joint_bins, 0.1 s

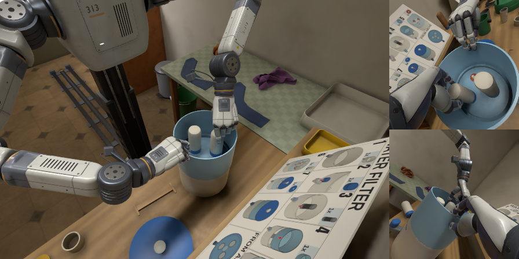R joints 56 46 -75 89 142 -47 -87, 514 -64 267, 0 57 -82, 0 82 57, 0, tips 15 37 123, 24 53 125, 6 53 125, -10 43 56, -22 42 51. L joints 106 33 -132 109 55 -26 56, 530 79 253, 0 0 -100, -72 69 0, 25, tips 14 -19 124, 14 -73 125, 7 -45 63, -10 -42 56, -22 -42 51. Torso joints 866. Base. Camera 803 -268 781, -49 44 -75, 68 73 -2

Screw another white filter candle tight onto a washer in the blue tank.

128 128 128 128 128 128 128 0 128 128 128 128 128 128 128 128 128 128 128 128 128 128 128 132 124 121 125 138 139 115 27 128 128 128 128 128 128 128 128 128 128 127 127 128 128 128 128 128 128 128
